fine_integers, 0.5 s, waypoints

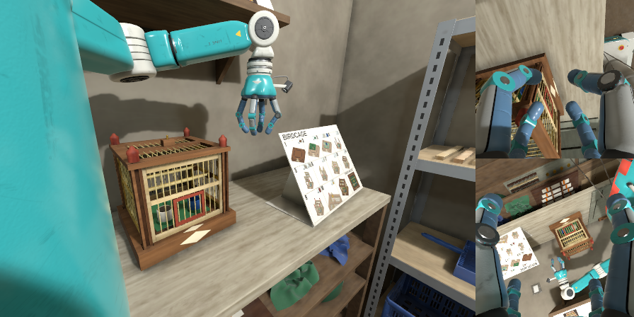R 368 -203 435, -15 62 -77, -39 68 62, 126, tips 0 -73 123, 72 0 123, 0 72 123, -72 0 123. L 448 445 292, -1 1 -100, 57 -82 -1, 42, tips 0 28 123, 27 0 123, 0 -28 123, -27 0 123. Base. Head 55 16. Camera 130 77 353, 55 79 -28, 82 -57 0
36820,-20255,43498,6759,-28718,-10641,12610,0,-7259,12321,7238,0,12328,0,7241,12326,-7239,0,12327,44820,44507,29227,-29894,-9291,28,4196,0,2767,12288,2739,0,12332,0,-2768,12296,-2742,0,12305,0,0,0,9603,2808

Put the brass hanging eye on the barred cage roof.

36772,-20259,43505,6795,-28774,-10567,12610,0,-7253,12323,7235,0,12329,0,7235,12329,-7235,0,12329,44826,44530,29227,-29911,-9277,31,4205,0,2776,12287,2753,0,12329,0,-2722,12291,-2826,0,12353,-1856,-50,68,9600,2807
